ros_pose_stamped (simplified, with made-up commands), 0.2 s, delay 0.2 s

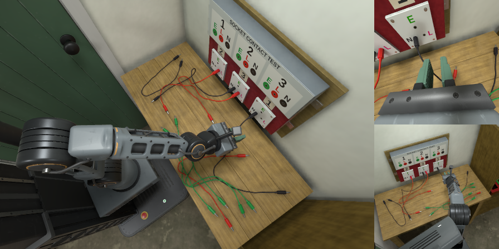R 514 -184 925, 86 -21 -46, -23 -97 1, 19. Base. Camera 294 -270 1541, 15 33 -93, 82 -56 -7
pose: {position: {x: 0.5135, y: -0.1841, z: 0.9254}, orientation: {x: 0.849, y: -0.095, z: 0.517, w: 0.064}}
gripper: {position: 0.0185}
base: {forward: 0.0000, left: 0.0000, turn_left: 0.000}

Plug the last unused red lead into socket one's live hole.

pose: {position: {x: 0.5030, y: -0.2350, z: 0.8428}, orientation: {x: 0.855, y: -0.124, z: 0.499, w: 0.070}}
base: {forward: 0.0002, left: 0.0000, turn_left: 0.000}
